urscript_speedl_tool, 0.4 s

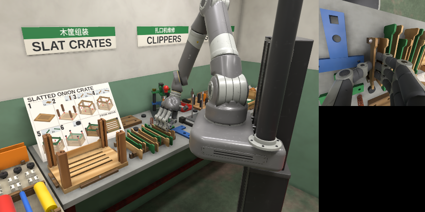R 34 526 1098, -28 93 -25, -70 -38 -61, 2, tips 0 -11 175, 30 15 178, 0 15 178, -30 16 177. Base. Camera 570, 0 34 94, 100 0 0

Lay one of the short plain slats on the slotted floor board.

speedl(in_tool([0.000, 0.003, -0.003, 0.01, 0.00, -0.01]), a=5)
rq_move(255)
set_thumb([0.000, 0.007, -0.004])
set_index([0.000, -0.007, -0.001])
set_middle([0.000, -0.004, -0.002])
set_ring([0.000, -0.007, -0.001])
set_base([0.000, 0.000, 0.000])
